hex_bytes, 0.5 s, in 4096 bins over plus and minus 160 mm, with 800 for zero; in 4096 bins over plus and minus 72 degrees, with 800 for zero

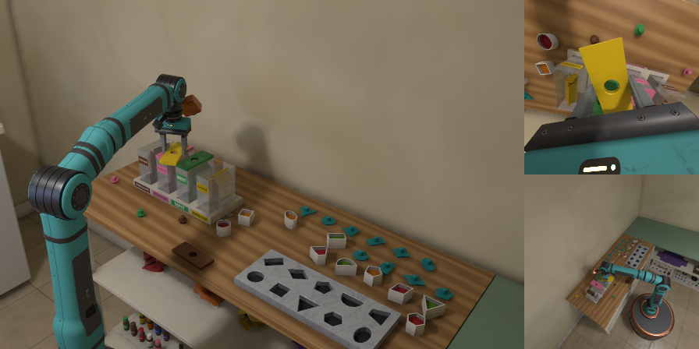R -279 868 1658, -1 100 0, -98 -1 20, 57. Base. Camera 1103, 1 50 87, 100 -2 0

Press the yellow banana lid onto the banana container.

67037E86E7FF7F9A2191D800800800
